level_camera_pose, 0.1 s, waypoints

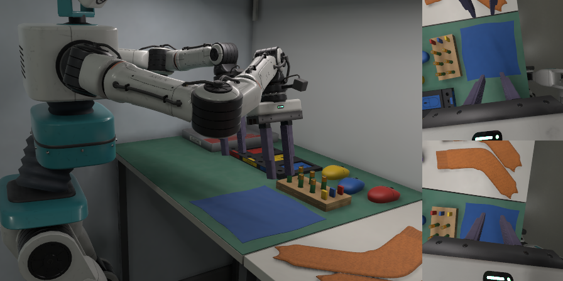R 170 342 944, 13 97 -22, -86 0 -51, 43. L 70 341 1109, 13 97 -23, -86 -1 -52, 43. Base. Camera 474, 1 27 96, 100 -2 0
R543585486513597478414500449043 L517585527513597477414499448043 B500500500

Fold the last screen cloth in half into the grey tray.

R543588486513597478414500449043 L518588527
